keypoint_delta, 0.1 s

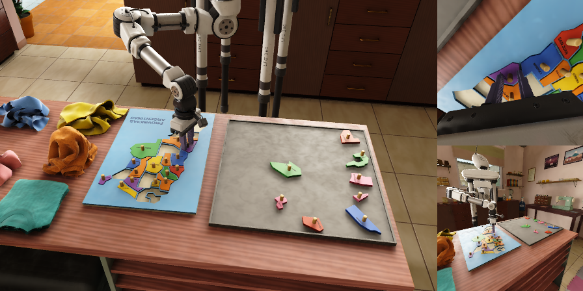R -104 822 998, 0 100 0, -53 0 -85, 28. Base. Camera 1631, 0 64 77, 100 -1 0

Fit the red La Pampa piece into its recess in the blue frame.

R504484500 B500500500
